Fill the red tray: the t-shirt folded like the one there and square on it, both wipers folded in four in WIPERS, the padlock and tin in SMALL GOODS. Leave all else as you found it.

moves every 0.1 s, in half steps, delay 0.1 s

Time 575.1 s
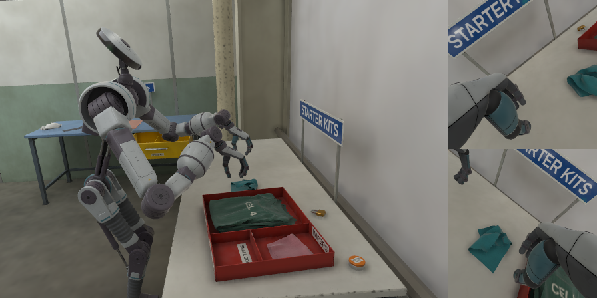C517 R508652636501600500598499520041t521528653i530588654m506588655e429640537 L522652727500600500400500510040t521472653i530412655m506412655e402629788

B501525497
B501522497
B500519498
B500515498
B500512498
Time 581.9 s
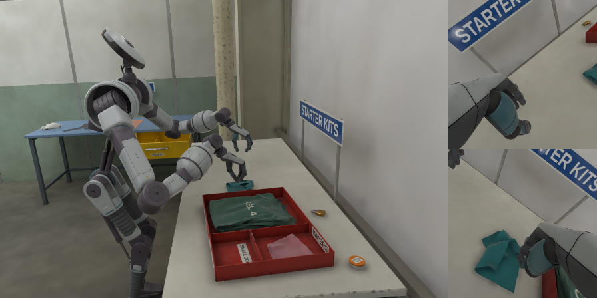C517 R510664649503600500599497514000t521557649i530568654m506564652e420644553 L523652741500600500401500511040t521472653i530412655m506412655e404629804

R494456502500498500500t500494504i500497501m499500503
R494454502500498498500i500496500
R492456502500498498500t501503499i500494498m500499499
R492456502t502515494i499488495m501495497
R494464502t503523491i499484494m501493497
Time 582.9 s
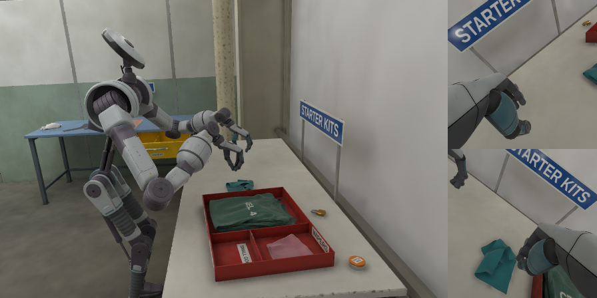C517 R508648650505600500599495516000t520552652i530566655m506563654e426640553 L523652741500600500401500511040t521472653i530412655m506412655e404629804

R502508498t500491501i500508501m499509502
R502516498t500481501i501516502m500516502
R502526496500498500500t500476500i500523500m500521500
R502530496t500479500i499517500m500514499
R502534496500498500500i499512498m500513499
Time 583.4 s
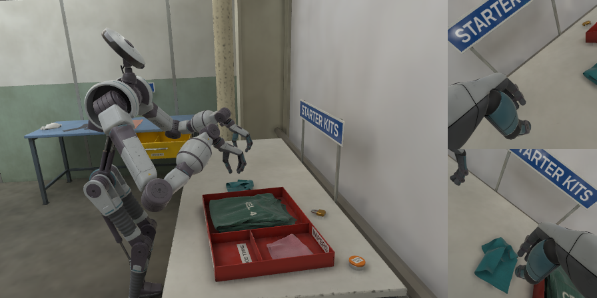C517 R508652649505600500599495516030t521533653i531584656m506581655e425640552 L523652741500600500401500511040t521472653i530412655m506412655e404629804

R502534496500498500500
R502534496i500502499
R504532496500498500500t501500500
R502534498
R502534498500498500500
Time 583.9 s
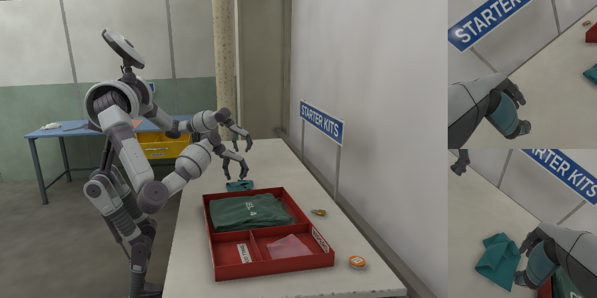C517 R509661648504600500598496518047t521524653i530592654m506591654e421642551 L523652741500600500401500511040t521472653i530412655m506412655e404629804

R500534498
R502532498
R500534500502498500500
R500534500e488502494
R500534500
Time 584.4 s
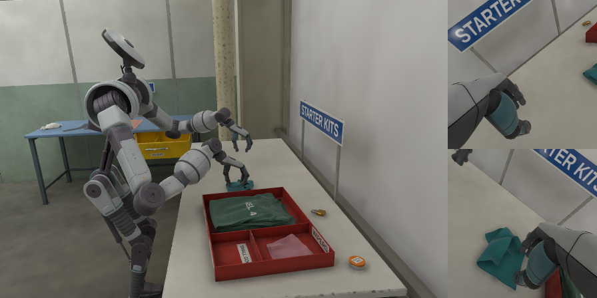C517 R509669648504600501598496519047t521524653i530592654m506591654e417644550 L523652741500600500401500511040t521472653i530412655m506412655e404629804

R500532500
R498526500
R500516500
R500508500
hold
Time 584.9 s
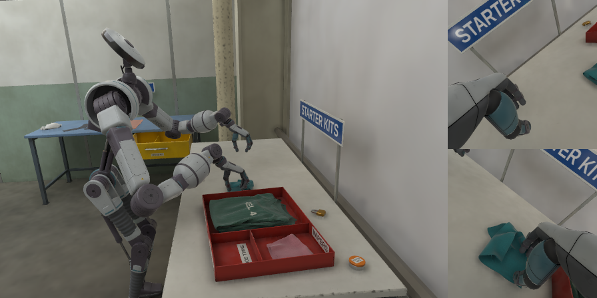C517 R509676648504600501598496520047t521524653i530592654m506591654e414645550 L523652741500600500401500511040t521472653i530412655m506412655e404629804

hold
hold
R500504500
R500510500
R500512500
R500510500
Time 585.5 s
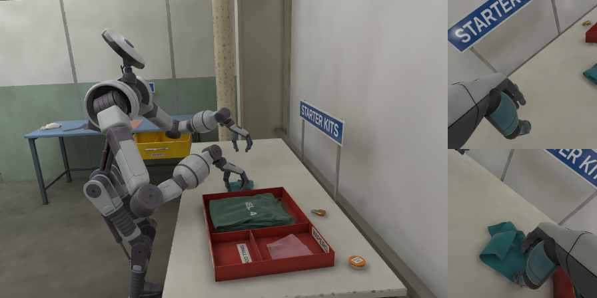C517 R509678648504600501598496520047t521524653i530592654m506591654e414645550 L523652741500600500401500511040t521472653i530412655m506412655e404629804

R500506500
hold
hold
hold
R500506500500500496500
R500506500500500494500
